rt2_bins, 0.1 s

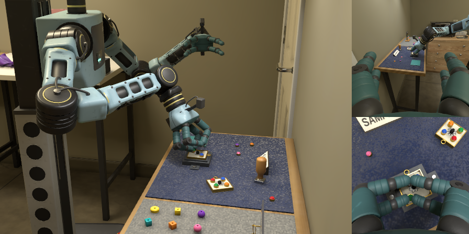R 449 -372 27, 47 -35 -81, -59 -81 0, 0, tips 19 -7 108, 19 7 108, -19 9 108, -19 -9 108. L 481 89 227, -1 -100 -7, -100 2 -4, 112, tips 19 66 131, 19 -66 131, -19 -66 131, -19 66 131. Camera 389 -1342 467, -1 94 -33, 100 1 0

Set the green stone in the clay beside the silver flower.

0 128 128 129 128 128 128 235 128 125 128 128 131 128 128 130 128 128 125 128 128 128 128 128 128 128 0 128 128 128 128 128 128 128 128 128 128 128 128
